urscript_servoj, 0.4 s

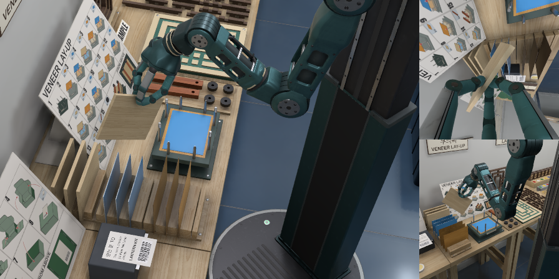R joints 50 5 125 -5 -83 -128, 393 -282 273, 55 4 -84, 1 100 5, 3, tips 0 -16 152, 5 3 151, -5 3 151. Torso joints 828. Base. Camera 1066 694 1487, -45 -48 -75, -78 62 7
servoj([0.8673, 0.0952, 2.1822, -0.0795, -1.4515, -2.2266])
rq_move(251)
set_thumb([0.000, -0.016, 0.152])
set_index([0.005, 0.003, 0.151])
set_middle([-0.005, 0.003, 0.151])
set_torso([0.828])
set_base([0.000, 0.000, 0.0000])

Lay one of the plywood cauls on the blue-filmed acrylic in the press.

servoj([1.0931, -0.1049, 2.2455, 0.0489, -1.3765, -1.8713])
rq_move(212)
set_thumb([0.000, 0.010, 0.137])
set_index([-0.022, -0.013, 0.127])
set_middle([0.022, -0.013, 0.126])
